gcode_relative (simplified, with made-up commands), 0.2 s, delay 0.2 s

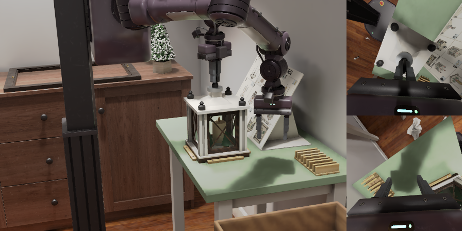R 460 -289 133, 0 0 -100, -89 45 0, 66. L 354 -44 264, 0 0 -100, 92 40 0, 7. Base. Camera -124 -1646 682, 19 93 -31, 98 -21 -4

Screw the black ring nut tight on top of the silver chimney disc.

T2 G91 G1 X0.0 Y0.0 Z0.0 A0.0 B0.0 C-0.1 S20.6
